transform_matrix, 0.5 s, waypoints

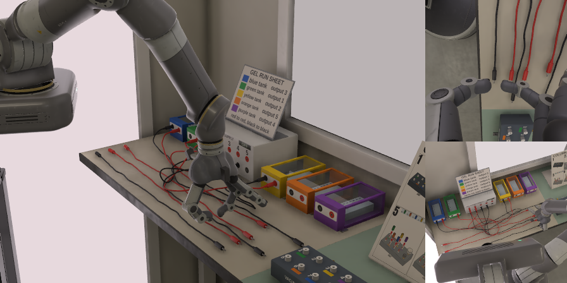R 483 -133 857, 4 2 -100, 90 43 4, 15, tips 0 -21 157, 30 123 158, 0 18 160, -30 123 158. Base. Camera 293 -1493 1590, 13 92 -36, 99 -14 -1
matrix: -0.426 0.904 0.040 0.483 0.905 0.425 0.019 -0.133 0.000 0.045 -0.999 0.857; gripper: 0.015; thumb: 0.000 -0.021 0.157; index: 0.030 0.123 0.158; middle: 0.000 0.018 0.160; ring: -0.030 0.123 0.158
base: 0.000 0.000 0.000

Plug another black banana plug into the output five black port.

matrix: -0.425 0.904 0.041 0.484 0.905 0.425 0.019 -0.132 0.000 0.045 -0.999 0.783; thumb: 0.000 -0.020 0.157; index: 0.030 0.124 0.157; middle: 0.000 0.019 0.160; ring: -0.030 0.125 0.157
